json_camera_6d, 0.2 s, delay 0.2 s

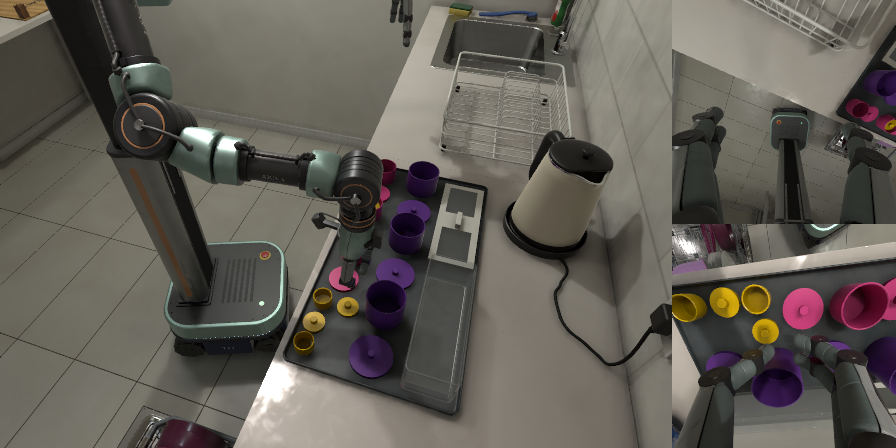R 36 95 794, 0 69 73, 38 -68 63, 20, tips 0 -19 146, 12 18 147, -12 17 146. L 170 -508 1076, 0 68 73, 6 73 -68, 126, tips 0 75 145, 12 -74 147, -12 -74 147. Base. Camera 726, 0 -69 -73
{"right": {"position": [0.036, 0.095, 0.794], "rotation": [-0.927, -0.271, 0.260, 0.375, -0.676, 0.635], "gripper": 0.020, "thumb": [0.000, -0.019, 0.146], "index": [0.012, 0.018, 0.147], "middle": [-0.012, 0.017, 0.146]}, "left": {"position": [0.170, -0.508, 1.076], "rotation": [0.998, -0.043, 0.040, 0.059, 0.728, -0.683], "gripper": 0.126, "thumb": [0.000, 0.075, 0.145], "index": [0.012, -0.074, 0.147], "middle": [-0.012, -0.074, 0.147]}, "base": [0.000, 0.000, 0.000]}

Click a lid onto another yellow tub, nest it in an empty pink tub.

{"right": {"position": [0.030, 0.116, 0.774], "rotation": [-0.949, -0.229, 0.215, 0.314, -0.693, 0.649], "gripper": 0.020, "thumb": [0.000, -0.019, 0.146], "index": [0.012, 0.018, 0.147], "middle": [-0.012, 0.018, 0.146]}, "left": {"position": [0.170, -0.508, 1.076], "rotation": [0.998, -0.044, 0.039, 0.059, 0.727, -0.684], "gripper": 0.126, "thumb": [0.000, 0.075, 0.145], "index": [0.012, -0.074, 0.147], "middle": [-0.012, -0.074, 0.147]}, "base": [0.000, 0.000, 0.000]}
